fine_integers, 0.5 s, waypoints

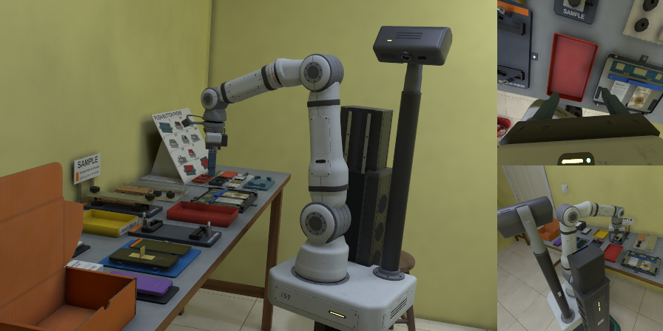R 64 -412 155, 0 0 -100, -76 -65 0, 82. Base. Camera 1366 634 502, -81 -56 -19, -58 81 7
6366,-41165,15458,28555,-13043,-6,8200,0,0,0

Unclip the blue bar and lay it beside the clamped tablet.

-10535,-49913,13125,26137,-17284,-110,8200,11,0,0
